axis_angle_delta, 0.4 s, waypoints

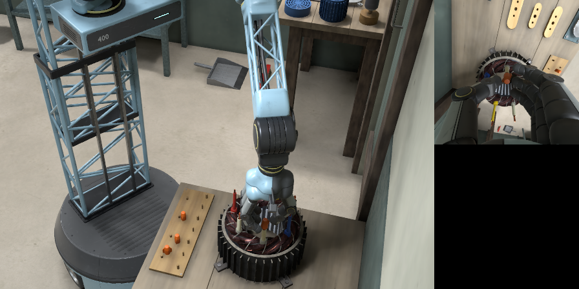R 849 -9 1043, 1 -1 -100, -66 -75 0, 21, tips 0 -23 176, 30 20 178, 0 21 178, -30 20 178. Base. Camera 1484 -677 2140, -57 46 -68, 62 78 1

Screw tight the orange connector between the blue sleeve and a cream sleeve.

position: 0.0 0.0 0.1; rotation: 0.00 0.00 1.00 42.8; gripper: 2.1; thumb: 0.0 0.0 0.0; index: 0.0 0.1 0.0; middle: 0.0 0.0 0.0; ring: 0.0 0.0 0.0
base: 0.0 0.0 0.0
